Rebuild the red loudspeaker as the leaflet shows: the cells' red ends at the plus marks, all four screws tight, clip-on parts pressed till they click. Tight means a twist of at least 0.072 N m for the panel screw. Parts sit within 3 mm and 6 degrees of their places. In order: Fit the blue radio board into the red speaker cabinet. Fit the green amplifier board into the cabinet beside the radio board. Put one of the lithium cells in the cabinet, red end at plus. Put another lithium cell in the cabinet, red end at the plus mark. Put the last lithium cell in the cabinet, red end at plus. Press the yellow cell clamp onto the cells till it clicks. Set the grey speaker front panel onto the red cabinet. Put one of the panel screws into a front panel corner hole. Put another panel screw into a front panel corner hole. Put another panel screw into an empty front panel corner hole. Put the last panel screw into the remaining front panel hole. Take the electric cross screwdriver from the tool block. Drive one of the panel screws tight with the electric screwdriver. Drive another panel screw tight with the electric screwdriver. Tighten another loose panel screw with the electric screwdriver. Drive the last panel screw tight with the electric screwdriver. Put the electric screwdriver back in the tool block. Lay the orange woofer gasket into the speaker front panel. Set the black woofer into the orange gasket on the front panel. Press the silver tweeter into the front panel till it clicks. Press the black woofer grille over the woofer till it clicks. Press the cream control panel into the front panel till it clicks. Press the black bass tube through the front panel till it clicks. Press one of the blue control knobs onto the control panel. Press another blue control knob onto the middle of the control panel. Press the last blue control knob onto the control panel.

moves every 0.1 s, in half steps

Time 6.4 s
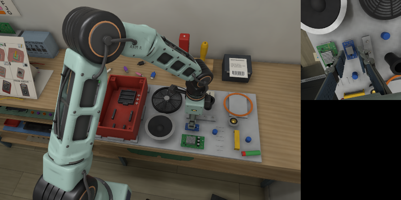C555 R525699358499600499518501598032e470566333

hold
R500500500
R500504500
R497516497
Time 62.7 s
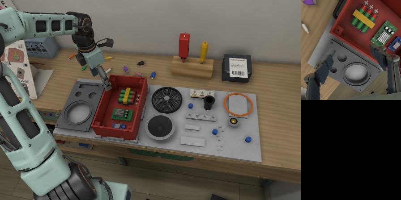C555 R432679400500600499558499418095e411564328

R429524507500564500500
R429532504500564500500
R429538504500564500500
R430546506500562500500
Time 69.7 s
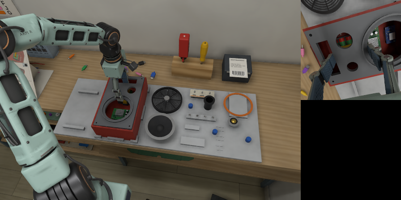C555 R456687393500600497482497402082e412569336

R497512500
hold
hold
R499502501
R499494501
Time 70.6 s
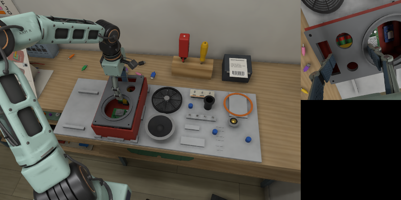C555 R456684393499600497482497402081e413568335

hold
R501500499500500503500
R501500499501500507500
R501500499501500507500
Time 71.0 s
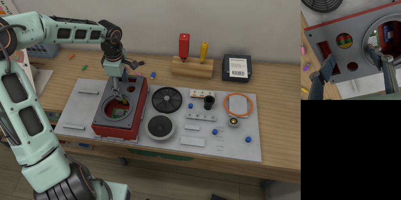C555 R456685393496600497482497402081e415567335

R501502499501500507500
R499504499
R500506500
R500510500
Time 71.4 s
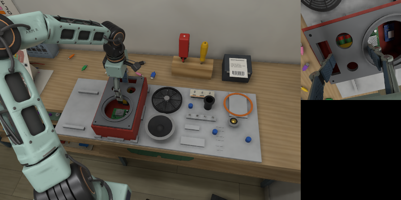C555 R456686393494600498482497402081e416567336

R500512500
R500510500
R500508500
hold
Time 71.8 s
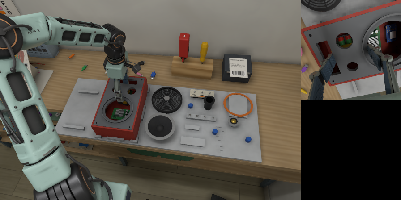C555 R456688393494600498482497402081e416568337

hold
hold
R500502500500500500510
hold
hold
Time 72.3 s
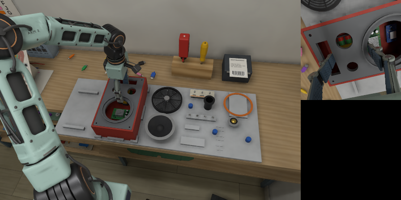C555 R456688393494600498482497402090e416568337

hold
hold
hold
R500474500
R503448497e497482476
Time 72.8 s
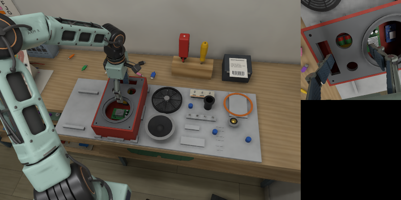C555 R456686393494600498482497402092e416567336

R520444493500492500500
R542456487500482500460
R565476482500474500460
R578492479500466500460
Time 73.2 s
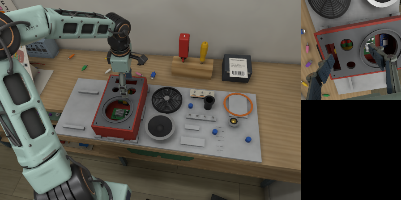C555 R464677391494600498494498400086e421563333

R584504476501464499460
R582512475503464500460
R582516475503464500460
R584518476501464499472e546510518
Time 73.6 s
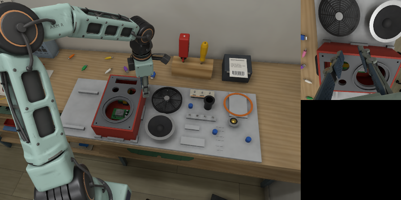C555 R483679385494600498522499402032e433562335

R584518476500464497500e546512521
R582520475501464499500e552512516
R582520475501466499500
R585522475503464497500
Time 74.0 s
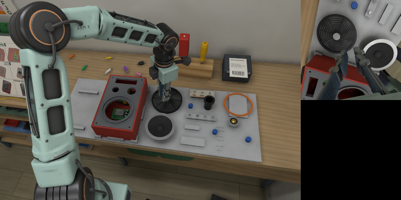C555 R501683380495600497548500412018e445566339

R582520478503464497500
R582520475503464497500
R584522474501464499500
R585522475501464499500
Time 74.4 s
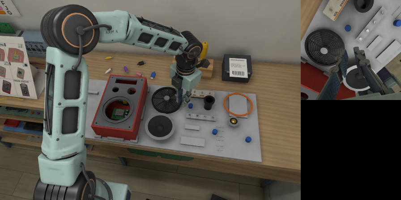C555 R519688375496600498570501429018e458569341

R584524476503464497500
R581524476502464496500
R582526475502464496500e556528503
R579528478503466497500
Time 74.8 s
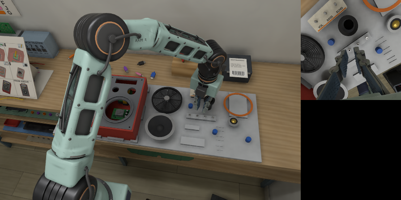C555 R535693370498600498585501448018e472575341

R566530481503472497500
R546526486503480497500
R523516493
hold
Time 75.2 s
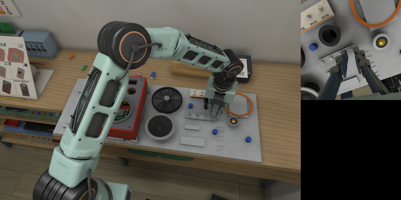C555 R549699367499600500594501465018e481579341

hold
hold
R500514500499500499500
R500528500
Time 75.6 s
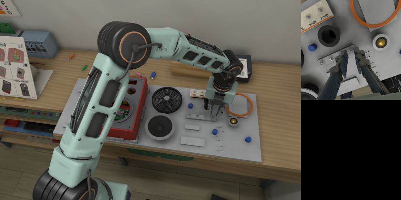C555 R549700367499600499594500465018e481580341

R500530500
R499522499
R499514499
hold
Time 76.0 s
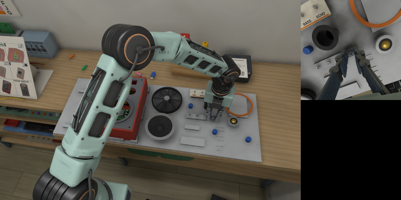C555 R548705366500600499594500465018e483582342

hold
R500500500500500500482
hold
hold
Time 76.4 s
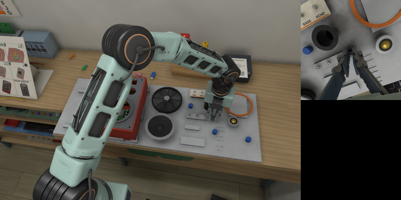C555 R548705366499600499594500465008e483582342

hold
hold
hold
hold
hold
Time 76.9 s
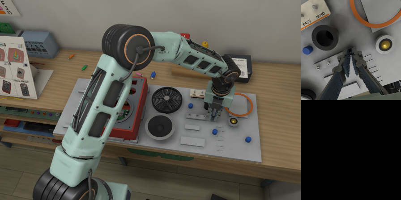C555 R548705366500600499594500465007e483582342

R500470500
R494440500
R476420494
R454422487
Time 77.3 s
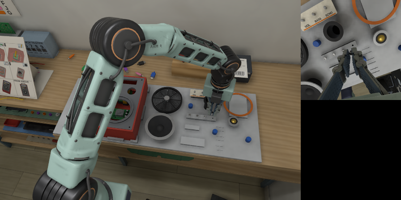C555 R545692366500600500594500465007e478576339

R429432483e434436471
R409452479e427440469
R398468479e427444463
R395476478e432450459
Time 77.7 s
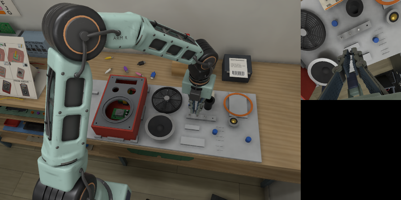C555 R525682361500600500594500465007e463561331

R392484481
R392490484
R390492485
R392492487
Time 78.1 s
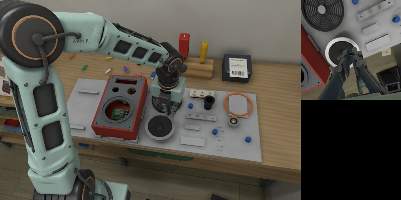C555 R501680357501600500594499465007e450552319

R393492488
R390494491
R389492492
R393492494
